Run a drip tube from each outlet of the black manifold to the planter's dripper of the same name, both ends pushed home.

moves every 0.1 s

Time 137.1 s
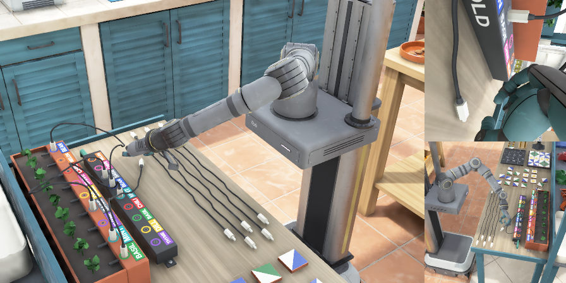C533 R447699540493570571401500490013t514522591i514556591m505537562e545626514

R499504502
R499510504i500501500
R499516506
R499520507
R499522507
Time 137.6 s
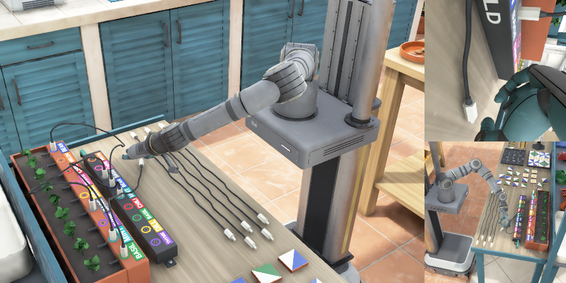C533 R447703541493570571401500490014t514521591i514558592m505537563e544628514

R499522506499499500500
R499518504
R500512503t500503500i500497500
R500507501t501505500i501495500
R500504501i501495500
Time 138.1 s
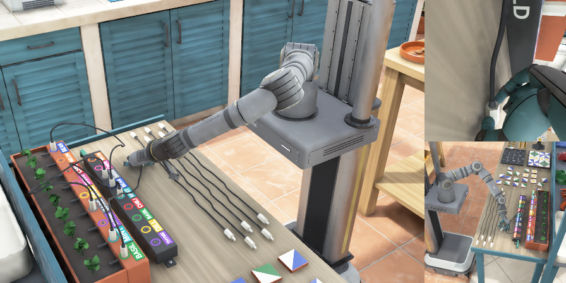C533 R447709543492571570401500489011t514523591i514556592m505537563e543633513

Ri501495500
Ri501495500
Rt501502500i501495500
Rt501502500i501495500
Rt501503500i501495500
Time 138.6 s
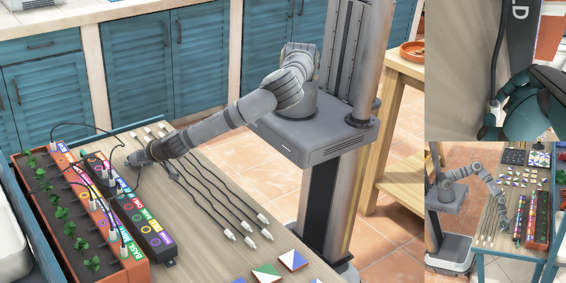C533 R447709542492571570401500489006t514526591i515552592m505537563e543633513

Rt500498500i500497500
R501501499t501503497i501495497m500500499
R501497497t502510495i502489494m500500497
R501488492498500500500t502516492i503485491
R501476488494501500500t502513494i503488494m500500497
